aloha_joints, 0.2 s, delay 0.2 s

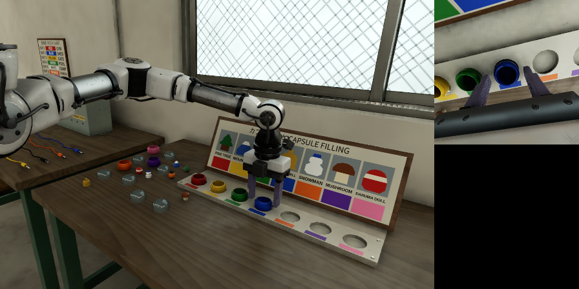R joints -22 96 102 94 -95 -77 -72, 736 -224 40, 0 -1 -100, 1 -100 1, 62. Torso joints 647. Base. Camera 137 -526 416, 75 58 -33, 62 -79 2
[-0.376, 1.671, 1.778, 1.634, -1.658, -1.350, -1.251, 0.56, 0.647, 0.000, 0.000, 0.000]

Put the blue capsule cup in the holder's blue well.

[-0.553, 1.723, 1.730, 1.768, -1.691, -1.377, -1.205, 0.56, 0.646, 0.000, 0.000, 0.000]
